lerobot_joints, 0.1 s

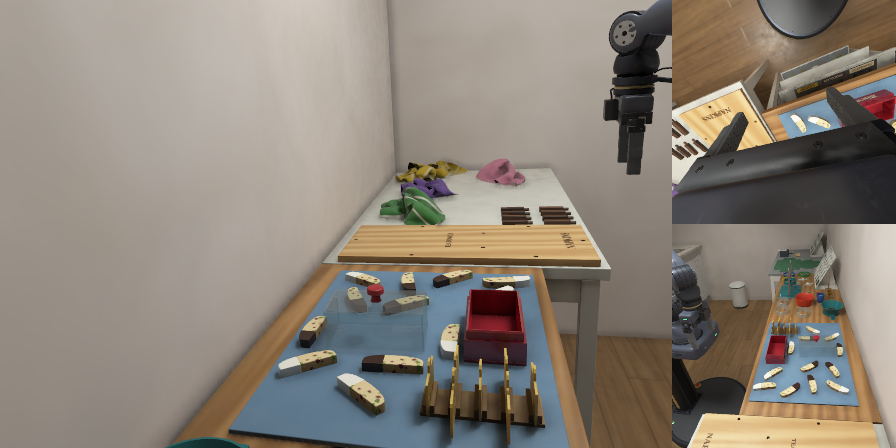R joints 39 11 97 0 72 -39, 332 -219 268, 0 0 -100, 0 100 0, 110. Torso joints 505. Base. Camera 483 853 463, 36 -89 -27, -93 -35 -8
{"j1.pos": 38.7, "j2.pos": 10.8, "j3.pos": 97.1, "j4.pos": 0.0, "j5.pos": 72.1, "j6.pos": -38.7, "grip.pos": 100, "t1.pos": 505.3, "forward.pos": 0.0, "left.pos": 0.0, "turn_left.pos": 0.0}

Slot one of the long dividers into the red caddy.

{"j1.pos": 38.6, "j2.pos": 10.8, "j3.pos": 97.2, "j4.pos": 0.0, "j5.pos": 72.1, "j6.pos": -38.6, "grip.pos": 100, "t1.pos": 505.3, "forward.pos": 22.3, "left.pos": 47.8, "turn_left.pos": 0.0}
